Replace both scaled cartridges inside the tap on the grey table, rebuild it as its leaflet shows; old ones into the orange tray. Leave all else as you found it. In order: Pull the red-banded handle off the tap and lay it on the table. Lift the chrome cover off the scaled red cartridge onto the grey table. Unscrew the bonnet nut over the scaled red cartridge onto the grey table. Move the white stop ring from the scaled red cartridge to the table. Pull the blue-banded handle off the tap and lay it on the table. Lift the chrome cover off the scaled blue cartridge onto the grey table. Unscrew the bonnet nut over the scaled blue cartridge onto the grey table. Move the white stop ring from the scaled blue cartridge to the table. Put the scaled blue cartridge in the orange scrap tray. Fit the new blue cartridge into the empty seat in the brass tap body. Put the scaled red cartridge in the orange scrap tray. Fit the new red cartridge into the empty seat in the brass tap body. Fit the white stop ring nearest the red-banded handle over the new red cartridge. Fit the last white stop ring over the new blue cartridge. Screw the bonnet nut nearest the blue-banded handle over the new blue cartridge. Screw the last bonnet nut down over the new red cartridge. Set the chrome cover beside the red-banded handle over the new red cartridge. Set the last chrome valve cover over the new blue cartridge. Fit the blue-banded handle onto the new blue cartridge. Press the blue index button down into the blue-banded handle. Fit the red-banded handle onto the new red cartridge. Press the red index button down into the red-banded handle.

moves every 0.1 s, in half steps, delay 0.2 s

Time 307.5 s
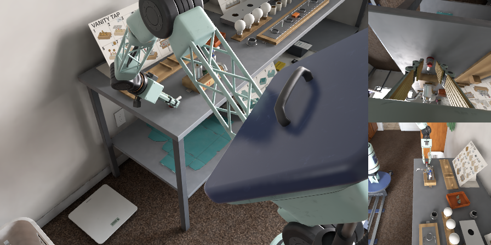C544 R473753551542579545427500568044e487599454

R504500505469500530500
R504502505467500530500
R506500505467500530500
R505502503469500530500
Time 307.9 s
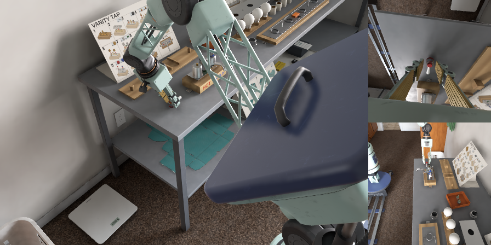C544 R473752552526593527427500568044e500593458

R503502503471500529500
R502504501474500524500
R502504499478500519500
R500502500487500512500
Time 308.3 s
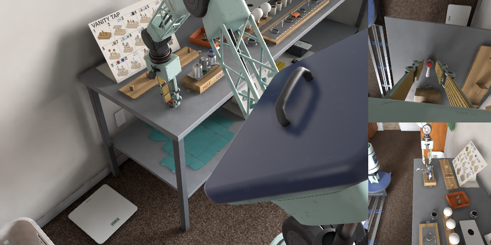C544 R474752553507599508427500568044e511593465

R502502499495500506500
hold
R499502498
hold
